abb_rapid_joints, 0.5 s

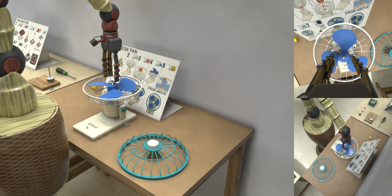R joints -7 -2 33 109 1 40 3, 474 57 229, 0 2 -100, 4 -100 -2, 62. Torso joints 252. Camera -146 -1129 779, 50 74 -45, 82 -57 0
MoveAbsJ [-6.7,-1.7,32.9,108.5,1.4,40.2,3.4], vmax, fine, tool0;
g_MoveTo 61.9;
Set_torso [252.3];

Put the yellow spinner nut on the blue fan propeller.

MoveAbsJ [-18.0,2.1,30.3,102.7,1.0,45.0,5.9], vmax, fine, tool0;
g_MoveTo 46.8;
